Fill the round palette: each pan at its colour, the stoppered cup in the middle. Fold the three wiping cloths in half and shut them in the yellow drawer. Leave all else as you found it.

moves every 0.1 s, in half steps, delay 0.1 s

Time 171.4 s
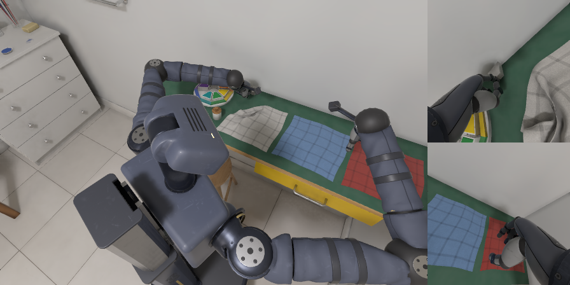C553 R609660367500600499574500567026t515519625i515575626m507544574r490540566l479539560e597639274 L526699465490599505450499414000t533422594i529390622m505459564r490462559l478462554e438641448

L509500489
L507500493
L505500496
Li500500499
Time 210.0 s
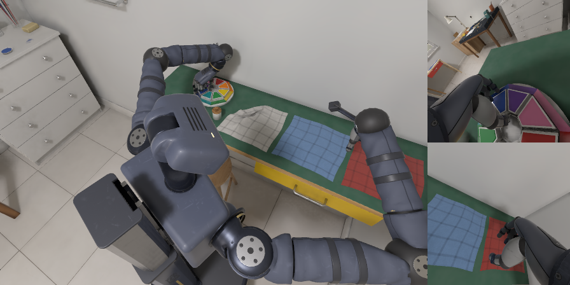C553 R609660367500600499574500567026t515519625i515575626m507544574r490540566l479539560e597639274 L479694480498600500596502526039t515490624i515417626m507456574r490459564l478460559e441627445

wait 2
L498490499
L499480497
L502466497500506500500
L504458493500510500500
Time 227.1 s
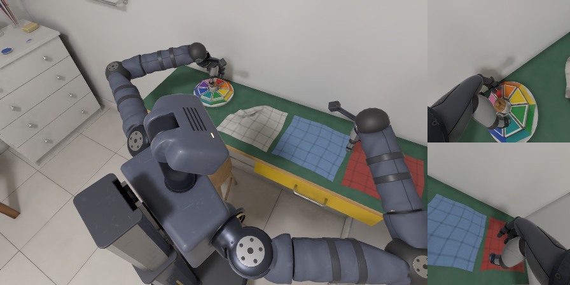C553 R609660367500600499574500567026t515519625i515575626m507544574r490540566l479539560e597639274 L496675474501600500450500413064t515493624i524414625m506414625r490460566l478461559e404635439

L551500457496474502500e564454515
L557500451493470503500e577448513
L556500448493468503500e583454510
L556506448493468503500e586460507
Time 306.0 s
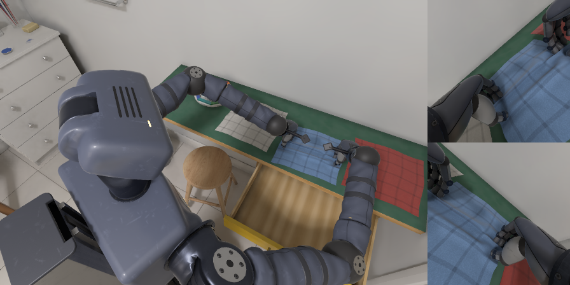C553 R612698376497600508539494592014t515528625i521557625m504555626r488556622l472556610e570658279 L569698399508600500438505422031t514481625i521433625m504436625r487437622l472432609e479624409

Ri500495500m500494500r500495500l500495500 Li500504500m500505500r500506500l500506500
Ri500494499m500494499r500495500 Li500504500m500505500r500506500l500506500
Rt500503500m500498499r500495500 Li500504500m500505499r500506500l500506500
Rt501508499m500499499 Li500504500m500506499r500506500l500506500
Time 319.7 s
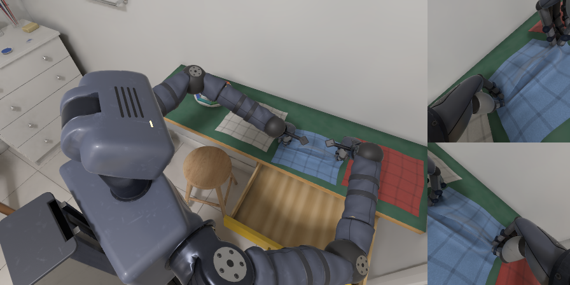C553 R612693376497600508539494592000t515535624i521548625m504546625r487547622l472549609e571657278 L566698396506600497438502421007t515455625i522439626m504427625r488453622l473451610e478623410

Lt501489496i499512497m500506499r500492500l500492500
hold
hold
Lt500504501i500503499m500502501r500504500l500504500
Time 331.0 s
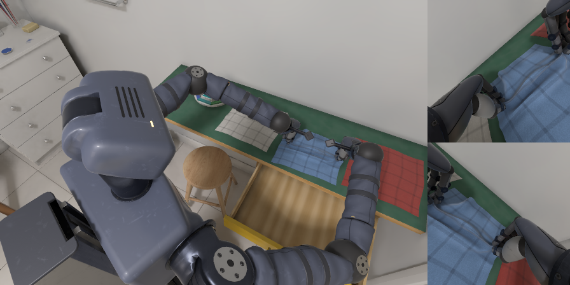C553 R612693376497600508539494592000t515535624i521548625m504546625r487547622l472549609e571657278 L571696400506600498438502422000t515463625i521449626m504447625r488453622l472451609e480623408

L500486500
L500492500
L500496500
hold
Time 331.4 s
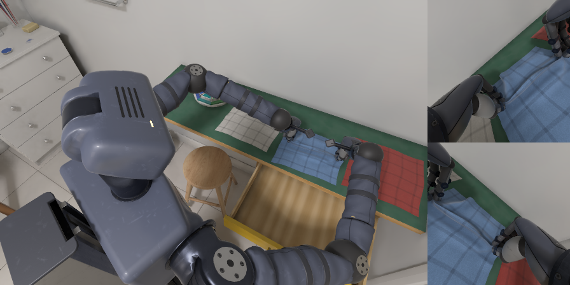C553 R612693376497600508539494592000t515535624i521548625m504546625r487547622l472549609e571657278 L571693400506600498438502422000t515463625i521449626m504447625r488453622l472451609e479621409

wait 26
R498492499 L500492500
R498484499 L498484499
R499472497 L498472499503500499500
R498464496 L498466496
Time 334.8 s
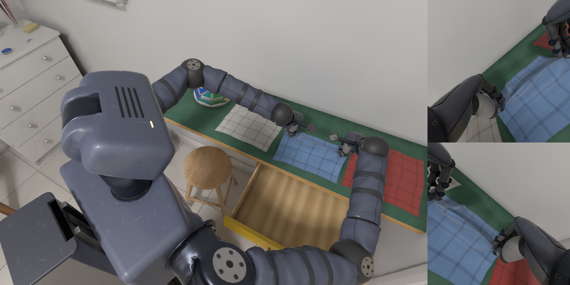C553 R611684375497600508539494592000t515535624i521548625m504546625r487547622l472549609e573653278 L571684399507600499438504422000t514463625i521449626m504447625r488453622l472451609e478616409

R498460496 L498460496501500498500
R498458496 L498460496
R496460495 L499460497503500499500
R498460496 L499460497
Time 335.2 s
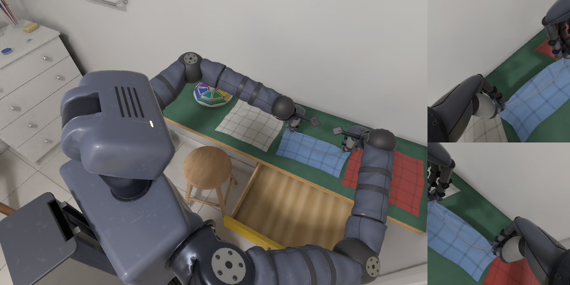C553 R611676375497600508539493592000t515535624i521548625m504546625r487547622l472549609e574650277 L570676398508600500438505422000t514463625i521449626m504447625r488453622l472451609e477611410

R498464496 L499464494
R498468496 L499468497501500498500
R497474498 L498476499
R497482501 L498484499
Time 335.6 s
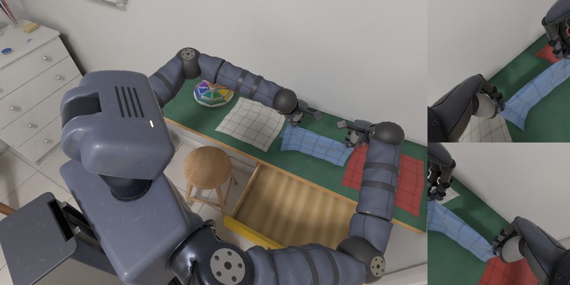C553 R610667373497600508539494592000t515535624i521548625m504546625r487547622l472549609e575647277 L570667398509600501438506422000t514463625i521449626m504447625r488453622l472451609e476607409

hold
R500498500 L500496500
hold
hold
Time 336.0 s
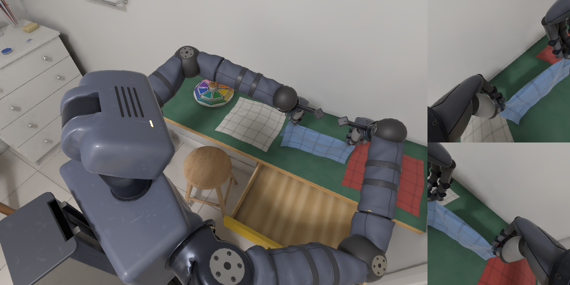C553 R610665374497600508539494592000t515535624i521548625m504546625r487547622l472549609e575646278 L570665398509600501438507422000t514463625i521449626m504447625r488453622l472451609e476606409

L500500500
hold
hold
hold
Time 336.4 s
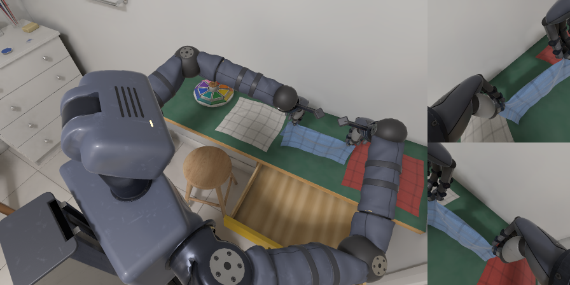C553 R610665373497600508539494592000t515535624i521548625m504546625r487547622l472549609e575646278 L570665398509600501438507422000t514463625i521449626m504447625r488453622l472451609e476606409

hold
hold
hold
hold
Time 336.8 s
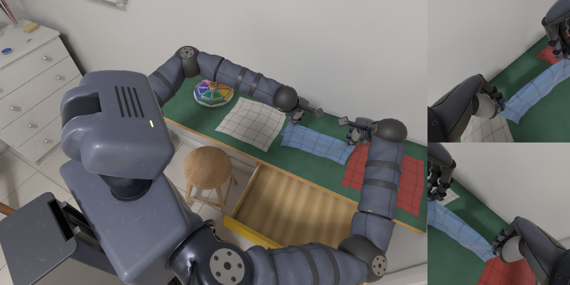C553 R610665373497600508539494592000t515535624i521548625m504546625r487547622l472549609e575646278 L570665398509600501438507422000t514463625i521449626m504447625r488453622l472451609e476606409

hold
R495498492 L495498492
R492496483 L492496483
R488496471 L488494471e500486496
R484494462 L483494463
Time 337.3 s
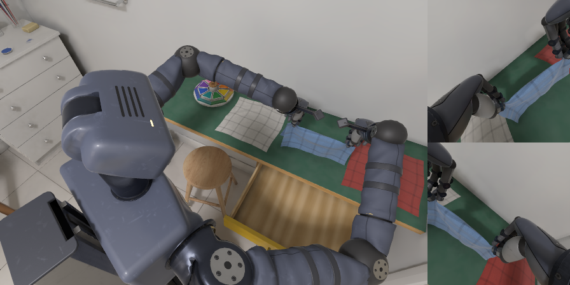C553 R609665371497600508539494592000t515535624i521548625m504546625r487547622l472549609e576646276 L569665395509600501438507422000t514463625i521449626m504447625r488453622l472451609e476606409

R482494458 L482494458
R482494458 L482492458
R482494458500500500500 L482494458
R482494458 L482496458
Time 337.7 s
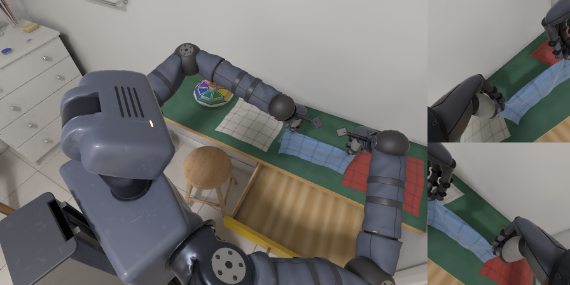C553 R605663362497600508539493592000t515535624i521548625m504546625r487547622l472549609e576647267 L565663386509600502438507422000t514463625i521449626m504447625r488453622l472451609e477603408

R482498458 L482496458e506488490
R482498458 L482496458e507488488
R482500458e496494450 L483500456e510492488
R482500458 L483502456e510494488
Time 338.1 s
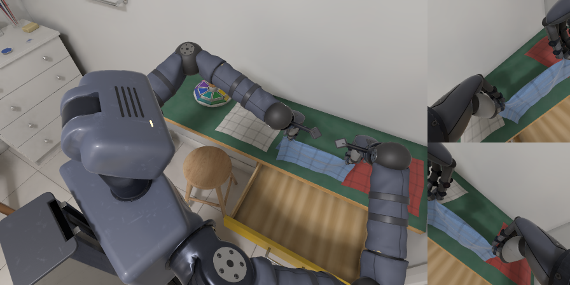C553 R602663354498600509539493592000t515535624i521548625m504546625r487547622l472549609e575648257 L562663378509600502438507422000t514463625i521449626m504447625r488453622l472451609e478601406

R485502457 L482502458
R482504458 L482504458
R483510459 L483510459
R484516462 L484516462
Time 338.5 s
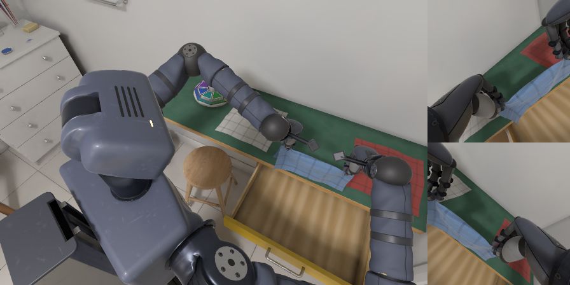C553 R598664344498600509539493592000t515535624i521548625m504546625r487547622l472549609e574647246 L558664368509600501438507422000t514463625i521449626m504447625r488453622l472451609e480600403

R487526468 L485526467
R490534475 L488534474
R494540484 L494540484
R496544491 L496544491e513520491
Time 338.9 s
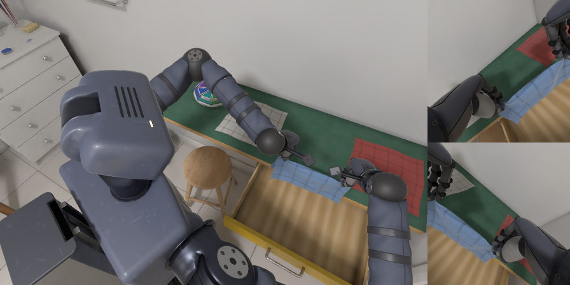C553 R595670337497600509539493592000t515535624i521548625m504546625r487547622l472549609e571647237 L555670361509600502438507422000t514463625i521449626m504447625r488453622l472451609e484603401

R498546496 L498546496e508516495
R498546499 L500546500
R500546500 L502546501
R502546501 L501544503
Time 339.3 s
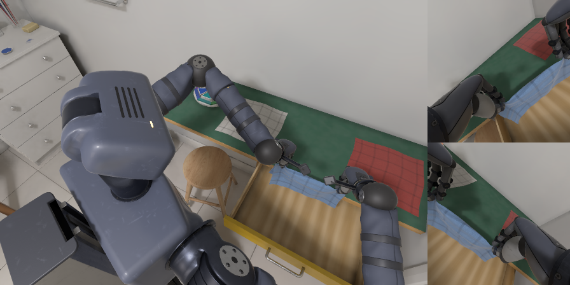C553 R595678336497600508539493592000t515535624i521548625m504546625r487547622l472549609e569649234 L555678360509600501438507422000t514463625i521449626m504447625r488453622l472451609e486607400

R501542503 L499542502
R501538503 L500538500
R499528502 L500528500
R500518500 L499518502
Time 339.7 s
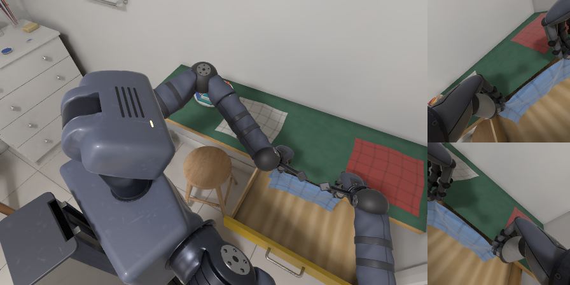C553 R595689337497600508539493592000t515535624i521548625m504546625r487547622l472549609e567652234 L555688361509600501438507422000t514463625i521449626m504447625r488453622l472451609e487613399

L499508502
hold
hold
hold
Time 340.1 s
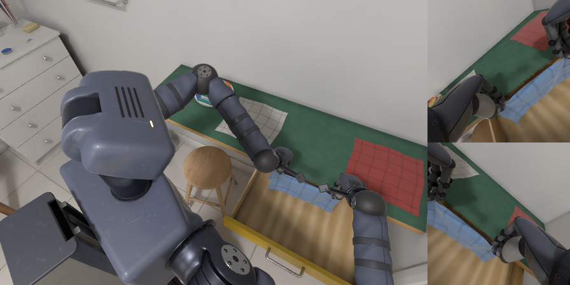C553 R595690337497600508539493592000t515535624i521548625m504546625r487547622l472549609e567653234 L555690361509600501438507422000t514463625i521449626m504447625r488453622l472451609e487615399

hold
hold
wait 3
R498506499 L500504500
R498512499 L499510497
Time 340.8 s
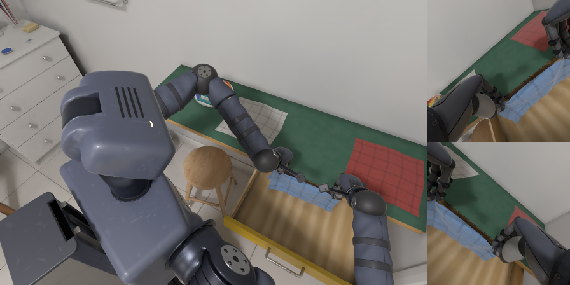C553 R595690337497600509539493592000t515535624i521548625m504546625r487547622l472549609e567653234 L555690361509600501438507422000t514463625i521449626m504447625r488453622l472451609e487615399

R498518499 L498518496
R498522496 L496522495
R495520490 L494522491e504530498
R489518484503500499500 L491518485e503536499
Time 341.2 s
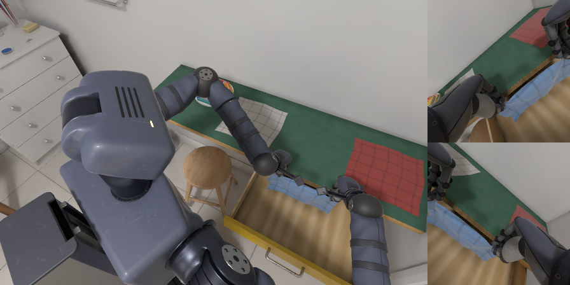C553 R595694336497600509539493592000t515535624i521548625m504546625r487547622l472549609e566654233 L554694360509600501438507422000t514463625i521449626m504447625r488453622l472451609e488617399

R487514480 L488514481501500498500e502530497
R485510479 L486510477e503528495
R488508478 L486508477e504522493
R488512478 L485512479501500498500e505522492
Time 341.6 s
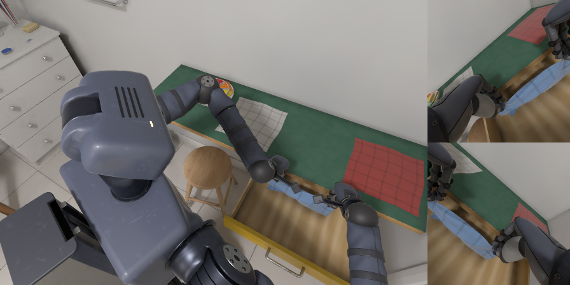C553 R592697332497599510539492592000t515535624i521548625m504546625r487547622l472549609e564653228 L552697356510600502438508422000t514463625i521449626m504447625r488453622l472451609e488624398

R488512481503500499500e492486476 L487512480e503528492
R488512481 L488512481e502530494
R488514481 L488514481e503528492
R486518481 L488518481503500499500e502536489
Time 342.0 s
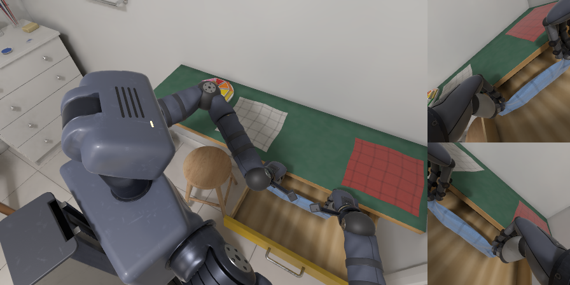C553 R590700327498599511539491592000t515535624i521548625m504546625r487547622l472549609e562650223 L549700352510599503438508422000t514463625i521449626m504447625r488453622l472451609e489630397

R488516481501500498500 L488518481e502532489
R490518482 L489518484e501528491
R489520484503500499500 L489520484501500498500e498534492
R489518484 L489518484e498536489
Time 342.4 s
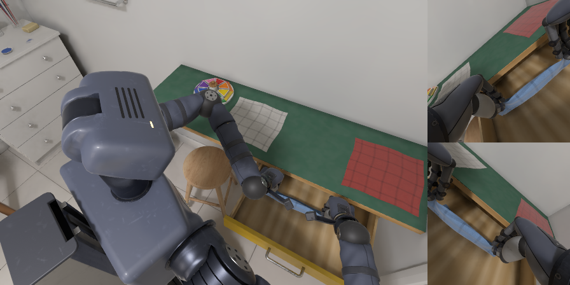C553 R587704324499599512539490592000t515535624i521548625m504546625r487547622l472549609e561648219 L547704348511599504438510422000t514463625i521449626m504447625r488453622l472451609e489636395

R489518484 L489518484501500498500e498532489
R489518484 L489518484e499532487
R490518482503500499500 L490518482501500498500e499530487
R490520482 L490518482e499530487
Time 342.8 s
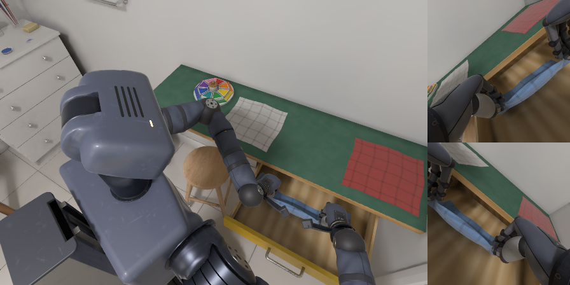C553 R585708320499599513539489591000t515535624i521548625m504546625r487547622l472549609e559645216 L545708344512599505439511422000t514463625i521449626m504447625r488453622l472451609e489644393

R490518482 L489518484503500499500e497532486
R489518484 L489520484e496530488
R489518484501500498500 L489518484501500498500e496526488
R489518484 L489518484e494530487
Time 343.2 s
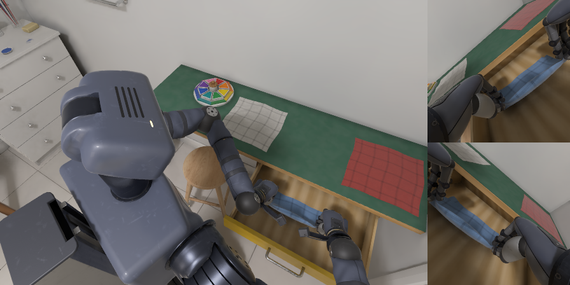C553 R583711317499599514539488591000t515535624i521548625m504546625r487547622l472549609e558643213 L543711341512599506439512422000t514463625i521449626m504447625r488453622l472451609e488650390

R489518484503500499500 L488518481501500498500e492532486
R489520484 L488520481e494532484
R490520482 L489520484501500498500e494530484
R490518482501502498500 L491518485e492528486
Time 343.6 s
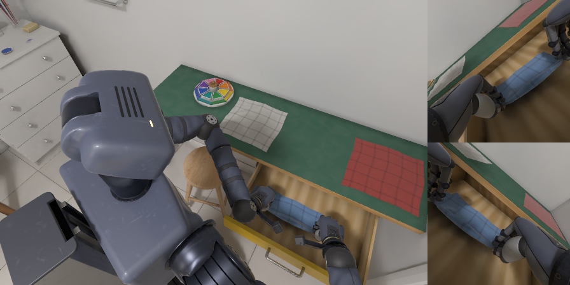C553 R581716313500599515539486591000t515535624i521548625m504546625r487547622l472549609e556641211 L540716336513599507439513422000t514463625i521449626m504447625r488453622l472451609e487657387

R489516484 L489518484503500499500e492528483
R489518484 L487518483e492528483
R489518484 L489518484501500498500e491528485
R490518482503500499500 L490518482e491528485
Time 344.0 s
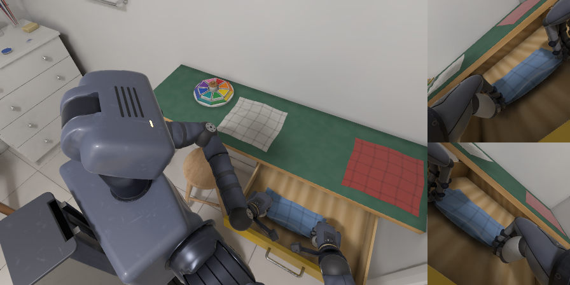C553 R579719309501599516540485591000t515535624i521548625m504546625r487547622l472549609e555640209 L538719333514599508439515422000t514463625i521449626m504447625r488453622l472451609e485663383

R489514484 L490514482e489526484
R489512484500498500500 L489510484e491524485
R491508487 L491508487e490520489
R495504492 L495506492e489518491
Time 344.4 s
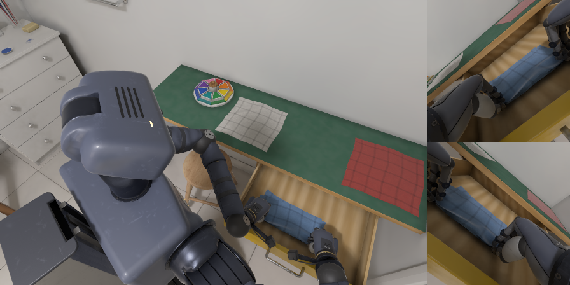C553 R576723305501599517539484591000t515535624i521548625m504546625r487547622l472549609e554639208 L536723329514599508439515422000t514463625i521449626m504447625r488453622l472451609e483668380

R498502496 L499502497
L497502501
hold
L500500500
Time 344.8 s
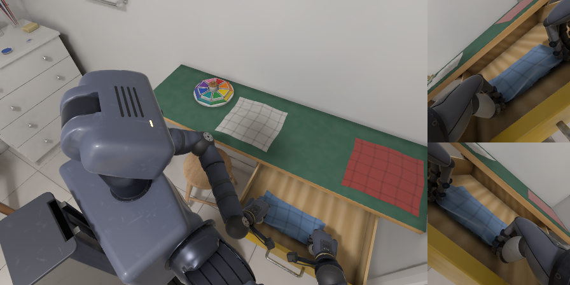C553 R576723304501599517539484591000t515535624i521548625m504546625r487547622l472549609e554638207 L536723329514599508439515422000t514463625i521449626m504447625r488453622l472451609e482671379

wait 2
Rt501506498i500499499m500503500r500505500l499505500 Lt501496498i500501499m500497500r499495500l499496501e497506498
R500498500t500498500i500510501m500513501r499515502l499513501 L500498500t501504499i500489501m500491500r499485502l499489501
Rt500492500i500516501m500515500r500517500l499517501 Lt501510500i500486500m500488501r500483500l500482501e494508498
Rt500490501i499516500m500516500r501510499l500511500 Li500485500m500490501r501489499l500488500
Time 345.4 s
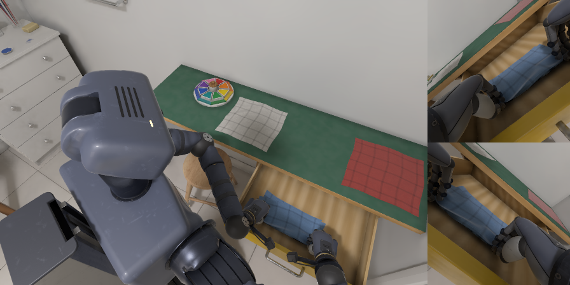C553 R576723304501599517539484591000t515536624i521549625m504548625r487550622l472552609e554638207 L536723328514599508439515422000t514462624i521448626m504445625r487450622l472448609e481672378

Rt500494501i500510500r501507499l501506499 Li500493499r501493499l501493499
Rt500498500i500504500l501504499 Lr500496500l501496499
Lt500501500
L498500499
